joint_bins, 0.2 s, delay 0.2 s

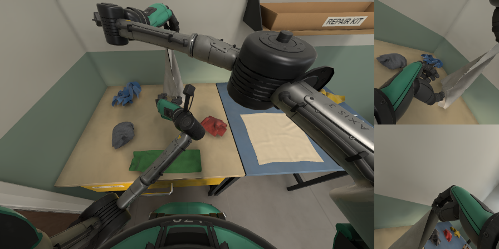R joints 100 -14 -87 53 11 -98 88, 664 70 1139, 58 -35 -74, 63 -38 67, 0, tips 15 49 120, 22 55 125, 4 54 125, -13 50 122, -28 52 109. L joints 20 2 -45 108 -59 -89 140, 536 64 956, 93 -12 -35, -12 -99 0, 42, tips 15 -18 124, 21 -75 125, 4 -75 125, -13 -75 122, -28 -78 110. Torso joints 255. Base. Head 0 46. Camera 128 0 1300, 61 0 -79, 0 -100 0

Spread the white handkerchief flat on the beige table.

128 128 128 128 128 128 128 0 128 128 128 128 128 128 128 128 128 128 128 128 128 128 128 133 129 127 124 132 127 130 110 128 128 128 128 128 128 128 128 128 128 128 128 128 128 128 128 128 128 128 128 128
